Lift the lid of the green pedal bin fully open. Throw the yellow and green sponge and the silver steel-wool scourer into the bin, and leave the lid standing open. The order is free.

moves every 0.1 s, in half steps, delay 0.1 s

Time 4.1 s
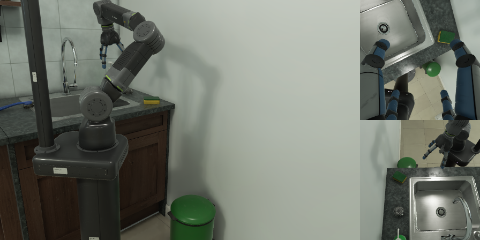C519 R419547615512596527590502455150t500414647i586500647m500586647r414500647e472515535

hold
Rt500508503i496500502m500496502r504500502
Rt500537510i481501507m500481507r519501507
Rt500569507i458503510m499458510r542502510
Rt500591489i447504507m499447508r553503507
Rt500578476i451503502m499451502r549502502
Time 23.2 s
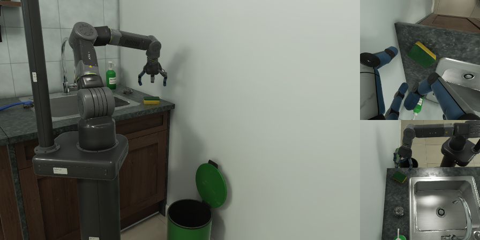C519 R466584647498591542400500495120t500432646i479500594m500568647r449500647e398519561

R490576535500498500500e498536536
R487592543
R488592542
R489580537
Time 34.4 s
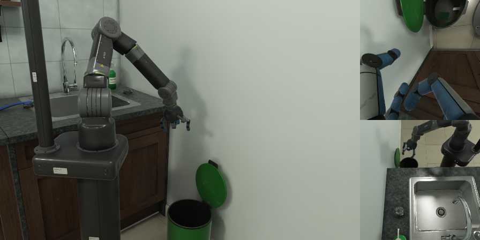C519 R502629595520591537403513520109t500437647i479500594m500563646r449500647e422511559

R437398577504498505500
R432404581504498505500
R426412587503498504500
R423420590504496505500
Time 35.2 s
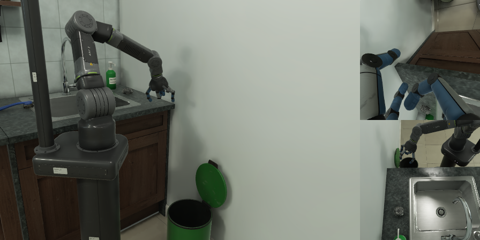C519 R477597625515590541402508518109t500437647i479500594m500563646r449500647e398509549

R410456604505496503500
R408462604505496503500
R407470606505496503500
R404476607504496505500
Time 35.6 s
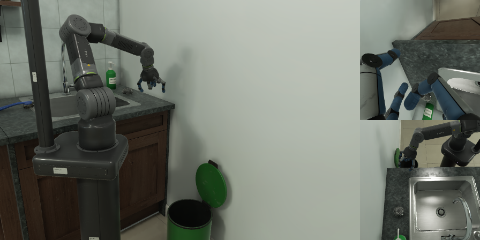C519 R465590640513589543401506516109t500437647i479500594m500563646r449500647e393513551

R406480608507496504500
R406486608
R407490606505496503500
R406492608505496503500
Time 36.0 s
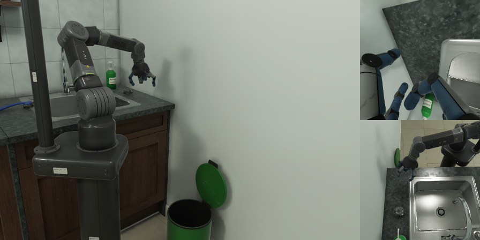C519 R447587661510588546401504514109t500437647i479500594m500563646r449500647e389521558

R406492608507496504500
R406494608507496504500
R404494607
R408494604505496503500
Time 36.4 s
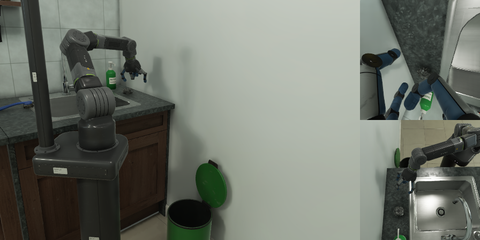C519 R432585679508587549401502512109t500437647i479500594m500563646r449500647e389530566

R420494591505496503500
R438496571
R462498543
R481500522
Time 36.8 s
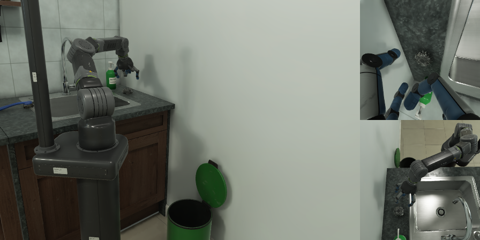C519 R420584693506586551401501511109t500437647i479500594m500563646r449500647e392539574

R493500508
R499498502502500501500
hold
R500500500
